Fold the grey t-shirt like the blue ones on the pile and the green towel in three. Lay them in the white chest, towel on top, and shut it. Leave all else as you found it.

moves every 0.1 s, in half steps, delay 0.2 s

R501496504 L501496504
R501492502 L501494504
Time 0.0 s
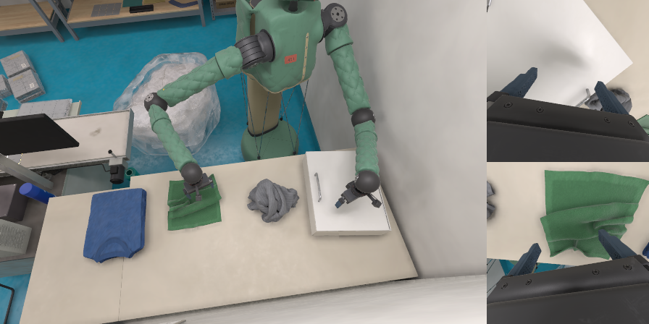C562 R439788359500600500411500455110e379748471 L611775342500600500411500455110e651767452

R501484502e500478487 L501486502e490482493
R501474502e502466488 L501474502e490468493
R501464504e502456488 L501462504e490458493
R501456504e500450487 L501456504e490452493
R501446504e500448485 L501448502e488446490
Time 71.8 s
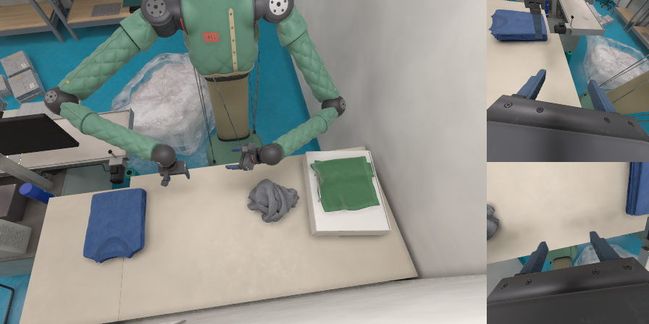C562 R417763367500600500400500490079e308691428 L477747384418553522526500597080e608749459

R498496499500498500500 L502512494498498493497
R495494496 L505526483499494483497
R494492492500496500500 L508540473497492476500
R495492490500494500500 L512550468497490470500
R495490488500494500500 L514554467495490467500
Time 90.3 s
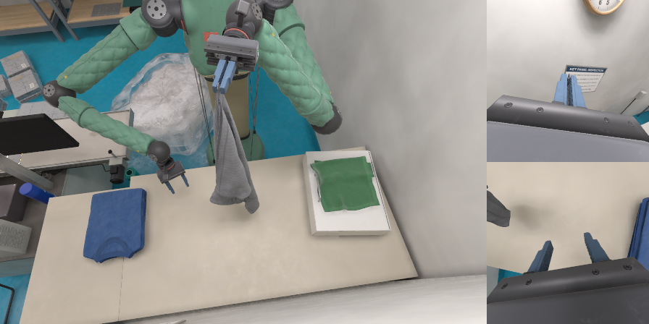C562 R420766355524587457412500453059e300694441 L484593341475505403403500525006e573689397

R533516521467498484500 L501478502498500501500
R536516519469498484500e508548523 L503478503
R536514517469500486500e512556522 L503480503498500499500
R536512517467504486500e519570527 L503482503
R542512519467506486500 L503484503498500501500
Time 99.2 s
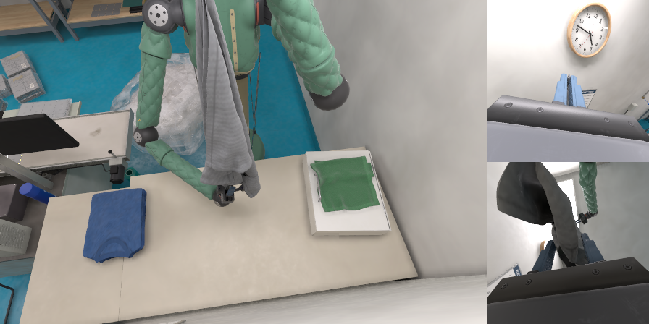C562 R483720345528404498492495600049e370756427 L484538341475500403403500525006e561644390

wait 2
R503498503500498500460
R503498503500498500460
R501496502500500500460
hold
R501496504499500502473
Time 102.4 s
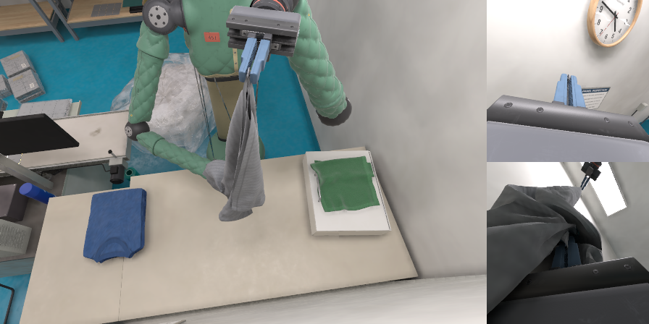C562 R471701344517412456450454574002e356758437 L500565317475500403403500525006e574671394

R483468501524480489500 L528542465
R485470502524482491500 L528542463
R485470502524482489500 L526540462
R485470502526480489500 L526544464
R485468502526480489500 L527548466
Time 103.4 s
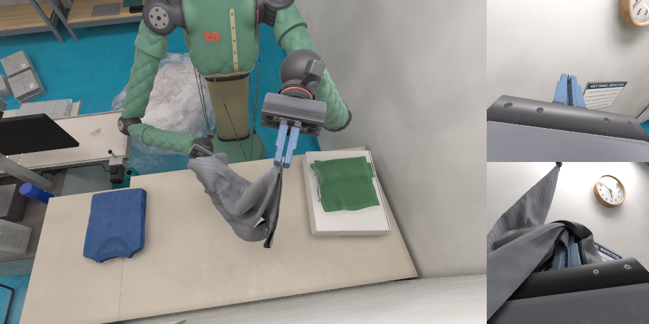C562 R462685342520438424420446524002e347757444 L513593296474501403403500526006e582692401

R499456498525494480500 L511586493504500499500e515550526
R500472500514496490500 L507548498502500499500e510526516
Le498506501
R499496504
hold
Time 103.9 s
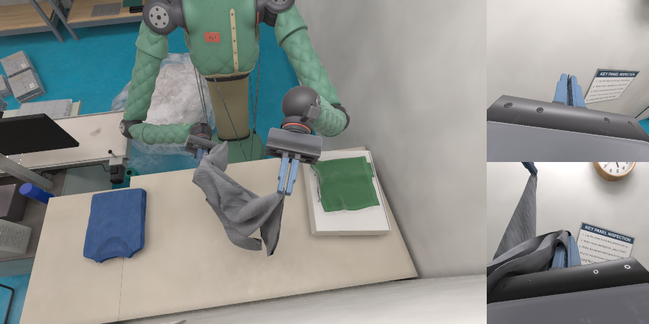C562 R461675341515453413411455508002e350755439 L516615292475505403403500525006e586705408

hold
hold
L499498502
L499496502
L499496502
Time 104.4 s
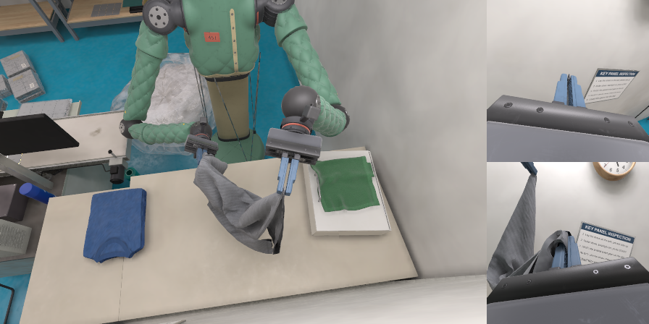C562 R461675341515453413411455508002e350755439 L515615292475505403403500525006e586705408

hold
hold
hold
R500478500511496491500 L505536497502500501500
R499460498522494482500 L509576492504500499500
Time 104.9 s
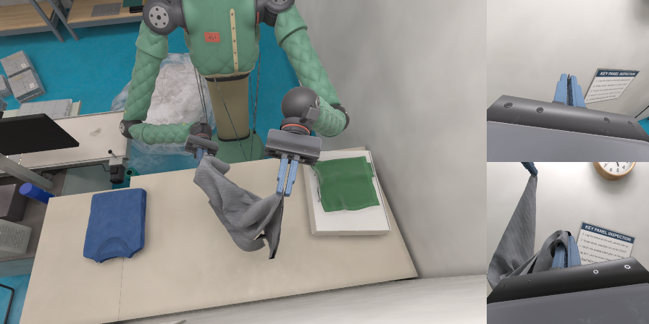C562 R461675341515453413411455508002e350755439 L515615292475505403403500525006e586705407

R499454498527494479500 L514592490507500498500
R501456498527494479500e522476455 L516590490
R500452500527494479500 L511594491504500499500
R498454499527494481500 L509592490506500500500
R498454499525494479500 L509590490507500498500
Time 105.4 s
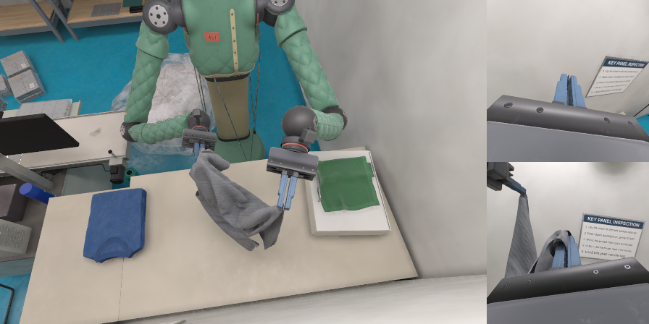C562 R460667340514468406405469497002e354752431 L517633289475509404403500525006e588715413

R496454499527494479500 L509592492505500497500
R501456498527494479500 L509590492504500499500
R501456498525494480500e536472452 L508588494504500499500
R504456495523496486500e534466452 L508590502507500496500
R505458491521496492500e536464452 L505592512512502495500
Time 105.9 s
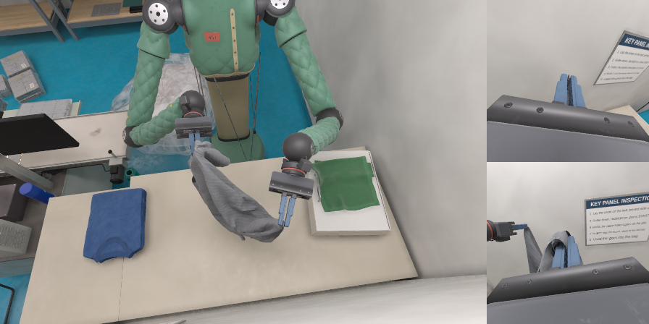C562 R460655338515491402402490486002e364746419 L520660286475515404403500526006e590727422

R511460491520498496500e536462452 L499590523514502496500
R512462487519500500500 L497594530514502496500
R514462483518500503500 L498590535514504496500e518522531
R514462483518500503500 L497594537516504495500
R514462483516500503500 L497594537516504495500
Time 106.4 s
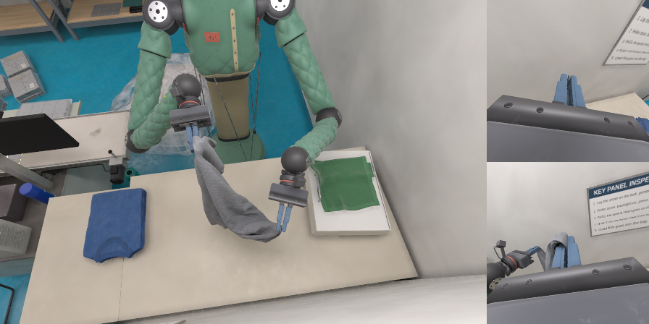C562 R462645335518510402402500482002e373735405 L521686289474526407404500527006e593737432

R514464483516500503500 L496590534514504496500
R512464483518500503500 L493592536514504496500
R512462483518500501500 L495590536516502495500
R511462485516500501500 L497590537516502495500
R513462485516500503500 L495590536516504495500
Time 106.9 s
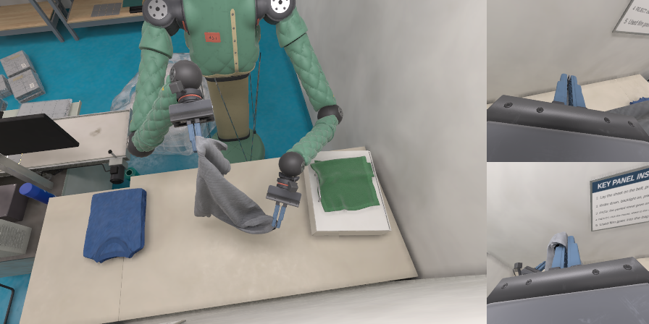C562 R466636329517527405402500482002e384721393 L520713299472540413405500531006e598744443

R513462485518500503500 L495594536516504495500
R511462485516500503500 L495592536514504494500e504512520
R508470488514500502500 L497572530512502495500e504508516
R504476493510500501500 L497554524509502497500
R501486498 L496526511
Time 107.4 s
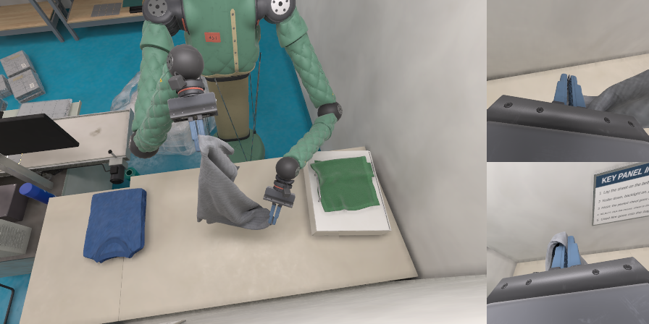C562 R470626324516542411402500482002e394707385 L519739308472554420406500533006e601749452

hold
R495496503500500500500 L495496503
hold
hold
hold
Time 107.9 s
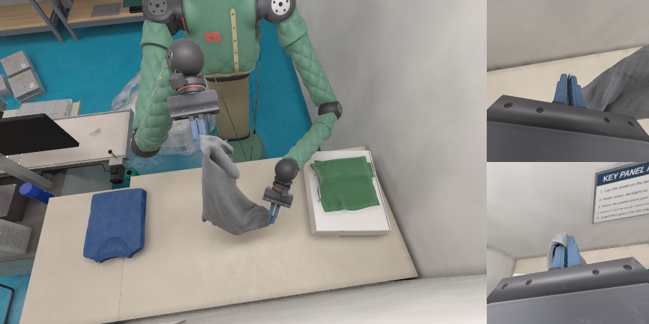C562 R471624323516547413402500482002e397703383 L519747311472557423406500534006e602750454

R496496505
R493496504 L496498501
hold
L495496503
hold
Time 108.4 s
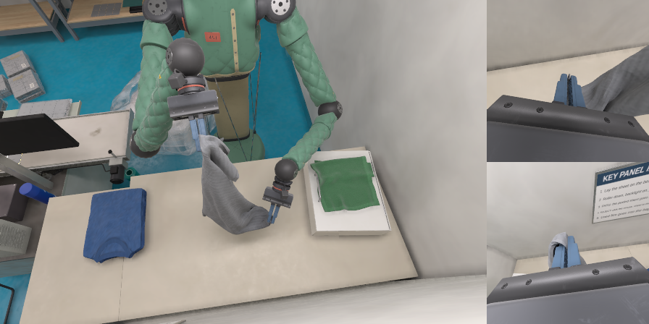C562 R471624323516547413402500482002e396703383 L519747310472557423406500534006e602750454

hold
hold
hold
L498498501500500500540
L498498501500500500540
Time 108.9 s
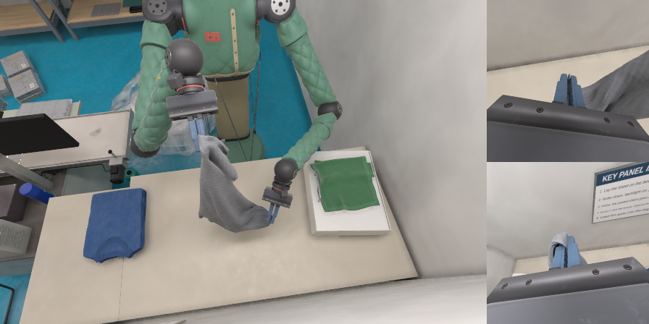C562 R471624323516547413402500482002e396703383 L519747311472557423406500534006e602750454

L497496503500500500540
L497496503500500500535
hold
hold
hold
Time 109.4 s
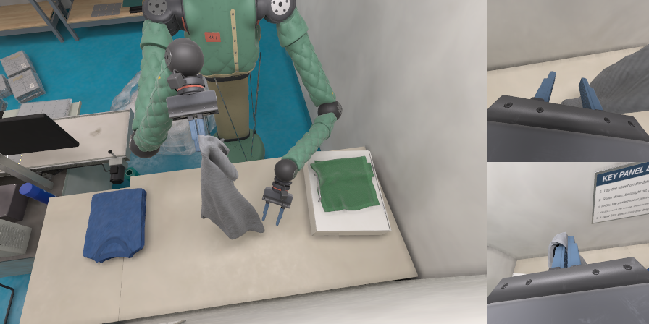C562 R471624323516547413402500482002e396703383 L519747310472557423406500534046e602750454

hold
hold
hold
hold
L499488523498500499500
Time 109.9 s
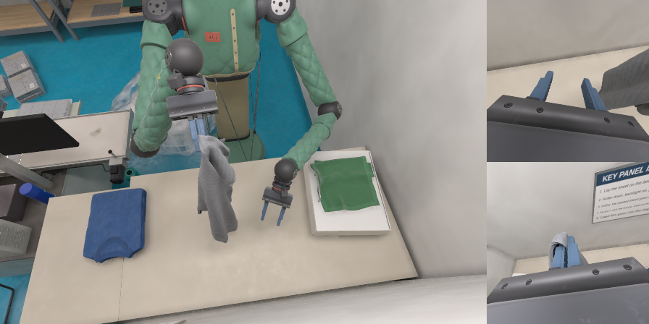C562 R471624323516547413402500482002e396703383 L519747310472557423406500534055e602750454

L499478546496500501500
L500468567493500502500
L499462579493500502500
L493462586493500502500
R497496503 L486464581493500504500
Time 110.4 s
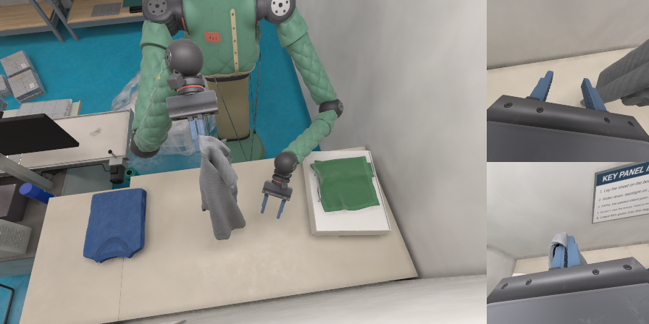C562 R471624323516547413402500482002e396703383 L519743319472555421406500534055e605752460

L473468575493502502500
L457472573493504502500
L445474571495504503500
L437474571495504503500e480518504
L435476568496506501500e477518501
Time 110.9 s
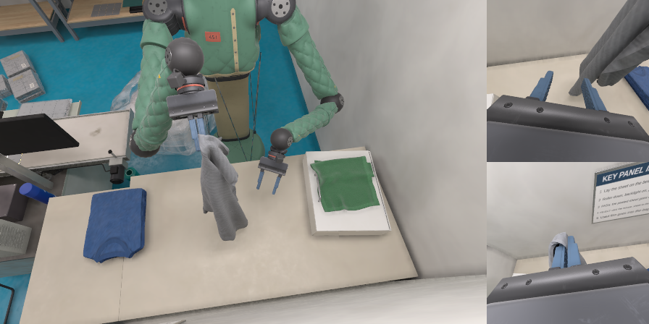C562 R471624323516547413402500482002e396703383 L514735340469549418406500535055e608756472

L436476566496506501500e472520502
L435476568495506503500e468522503
L438478565495504503500e466524500
L446480554496504501500e469520499
L458484542498504501500e474512496
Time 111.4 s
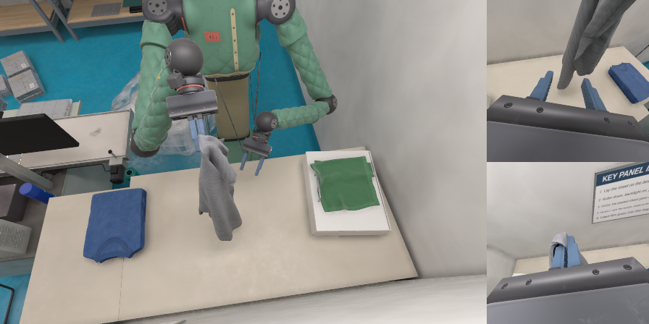C562 R471624323516547413402500482002e396703383 L496728359465545418408500540055e602762475

L478490523
L491498510
hold
L499498502
hold
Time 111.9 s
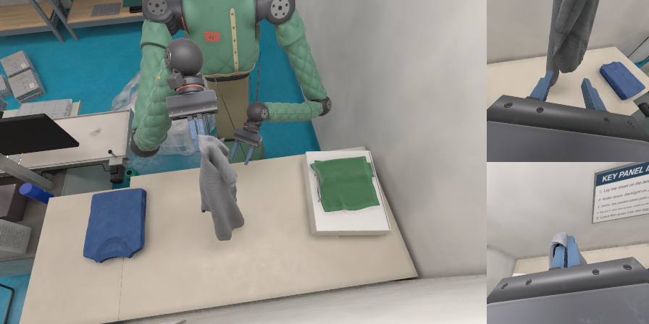C562 R471624323516547413402500482002e396703383 L488726368462542418409500541055e597766476

hold
hold
hold
hold
hold
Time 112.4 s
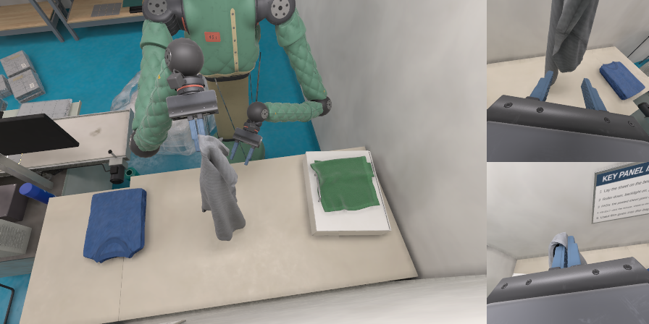C562 R471624323516547413402500482002e396703383 L488726368462542418409500542055e597766476

hold
hold
hold
hold
hold
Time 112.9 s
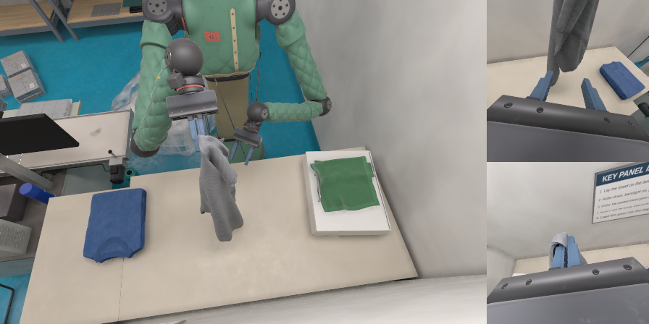C562 R471624323516547413402500482002e396703383 L488726368462543418409500542055e597766476

hold
hold
hold
hold
hold
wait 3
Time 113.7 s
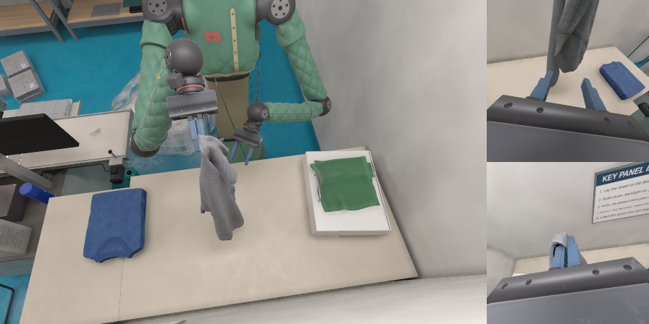C562 R471624323516547413402500482002e396703383 L488726368462543418409500542055e597766476

hold
hold
hold
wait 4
L495496494493498502483
L493494483486494504500
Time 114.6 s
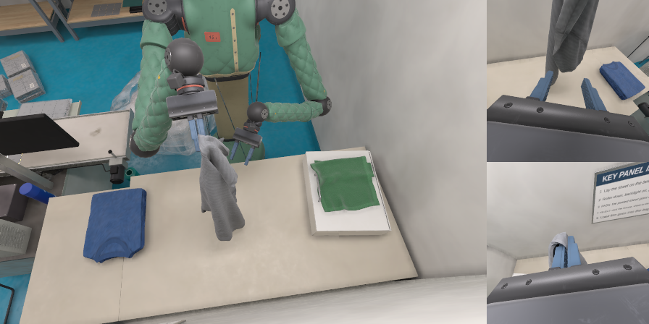C562 R471624323516547413402500482002e396703383 L488726368462542418409500542055e597766476

L491492474479492506500
L492490470475490507500
L492490470472490508500
L491490468472488508500
L491488468470488508500
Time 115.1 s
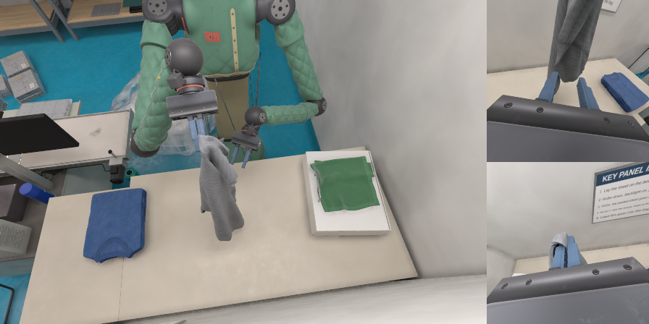C562 R471624323516547413402500482002e396703383 L487725362465529411407501536038e591771480

L490488470470490510500
L492490470472490510500
L492490470472488508500e420534523
L492490472472488508500e409532524
L494490473472490508500e395532529
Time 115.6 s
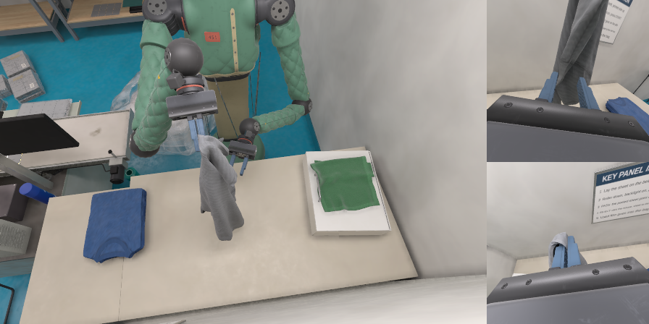C562 R471624323516547413402500482002e396703383 L485722353474501404404502526038e573781488

L496492478479492508500e401526524
L496494484484492505500e418518517
Le450508506
hold
hold
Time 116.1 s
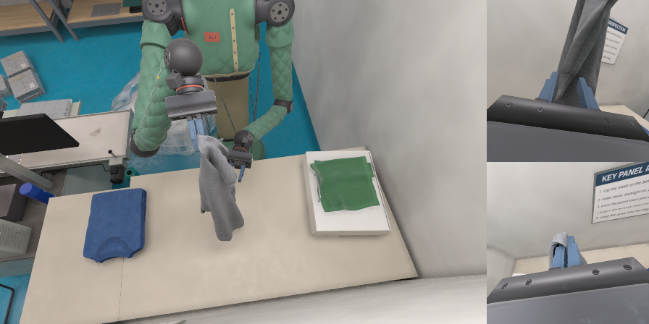C562 R470624323516547413402500482002e396703383 L483721345483479404402501517038e549788496

hold
hold
hold
L503498503
hold
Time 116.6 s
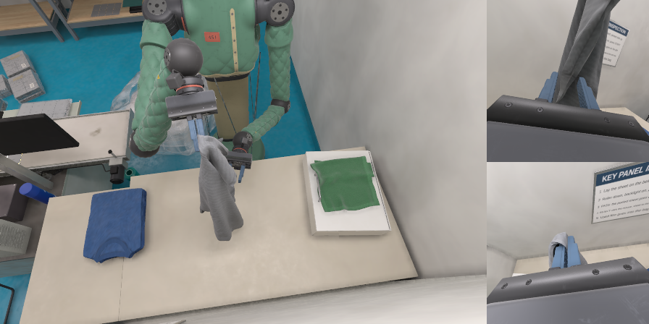C562 R470624323516547413402500482002e396703383 L483721345484478404401500517038e547789497

hold
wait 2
L493492488498500501504
L488490471
L488488465
L492488466e494488450
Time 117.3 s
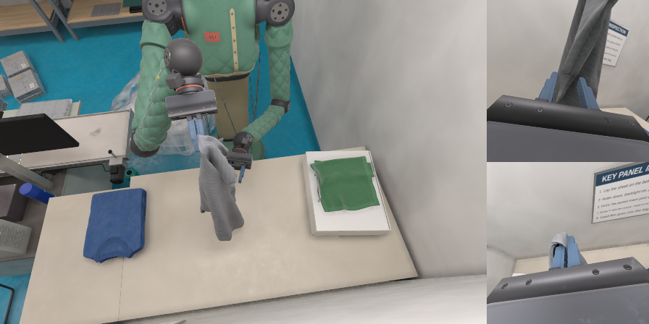C562 R470624323516547413402500482002e396703383 L483720344484477404401500517038e546789496

L492488466e496488451
L495488469e493488454
L497492482e495492469
hold
hold
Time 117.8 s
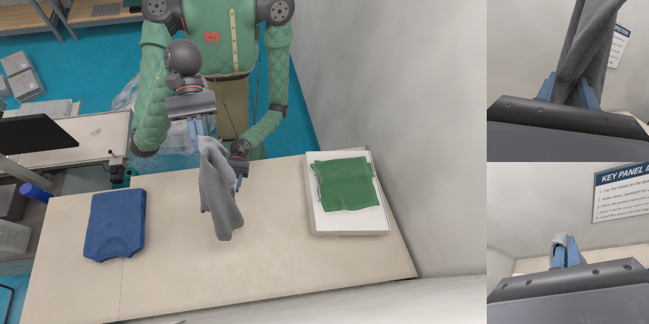C562 R470624322516547413402500482002e396703383 L480718333484477404401500517042e543787486

L501496502
L501496502
hold
L501498502500500500490
L501498502500500500490
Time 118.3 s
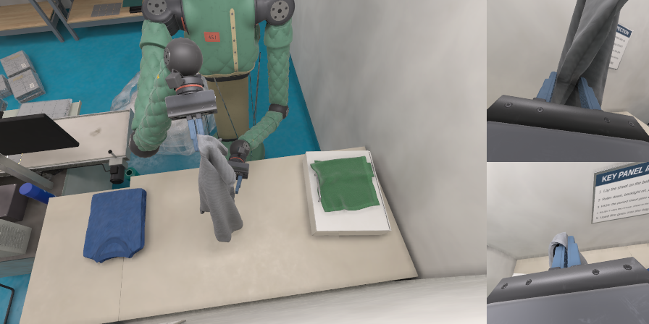C562 R470624323516547413402500482002e396703383 L480718333484477404401500517042e543786485

L501496502500500500490
L501496502500500500490
L501496502500500500490
L501498502500500500490
L501498502499500502492
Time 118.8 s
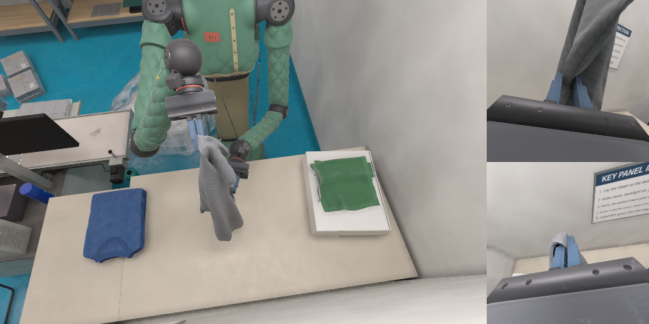C562 R470624323516547413402500482002e396703383 L480718333484477404401500517022e543786485

L501498504499500502494
L501496504
hold
hold
hold
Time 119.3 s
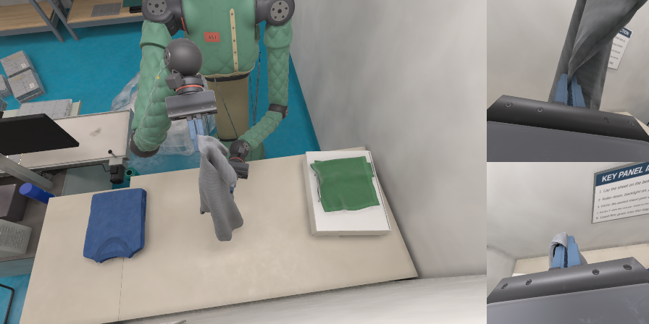C562 R470624323516547413402500482002e396703383 L480718333484477404401499517005e543786485

L503498503500500500490
hold
L501496502
hold
hold
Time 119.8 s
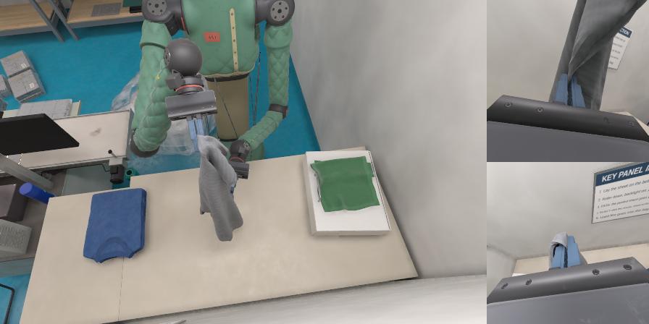C562 R470624323516547413402500482002e396703383 L480718333484477404401500517004e543786485

hold
hold
hold
hold
hold
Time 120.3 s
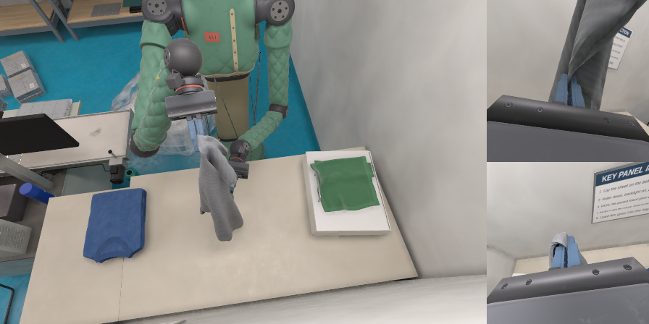C562 R470624323516547413402500482002e396703383 L480718333484477404401500517004e543786485

hold
B500498502
B501496504
B501495506
B501493508
B501492509
B501491510
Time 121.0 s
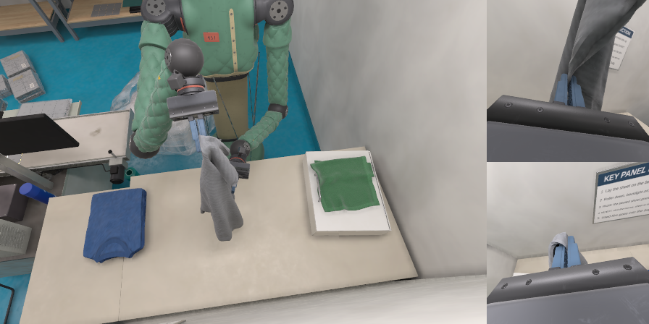C562 R472624322517547413402500481002e397703382 L481718332485477404401500515004e542786486

B501490511
B501490511
B501491511
B502491510
B502491510
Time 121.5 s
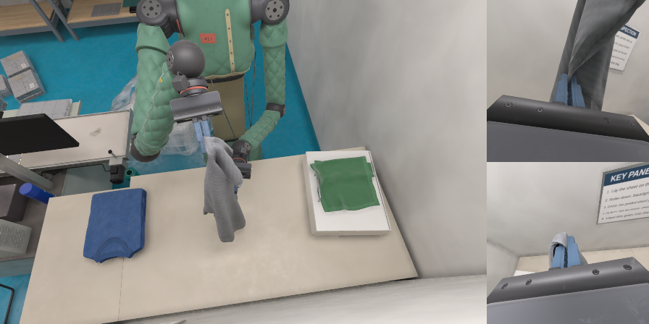C562 R475624321520547414403500477002e398703378 L484718332489477403401500512004e539786487

B501492509
B500494507
B501496505
B501497503
hold
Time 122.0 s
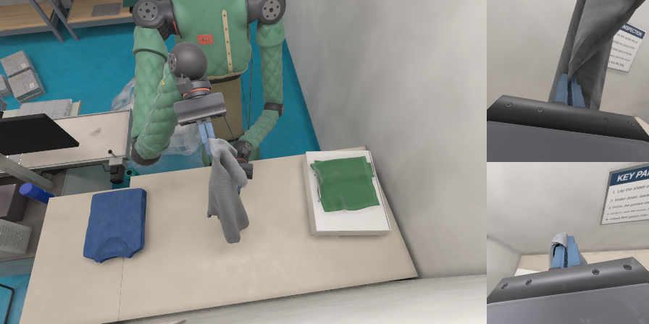C562 R478624320523547415404500474002e399703374 L486718331492477403400500508004e536786489

hold
B500500501
hold
B500499502
B500498502
